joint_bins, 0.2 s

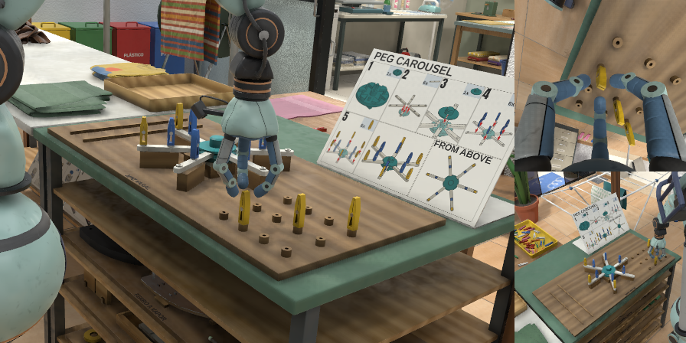R joints 22 16 126 5 31 -26, 345 -142 934, 1 0 -100, 100 -1 1, 31, tips 0 -23 147, 20 11 146, -21 11 147. Torso joints 285. Base. Camera -295 -907 1302, 62 71 -32, 77 -63 8

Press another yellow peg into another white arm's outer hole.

128 136 130 130 117 126 39 128 131 128 126 127 128 130 127 128 128 128 128 128
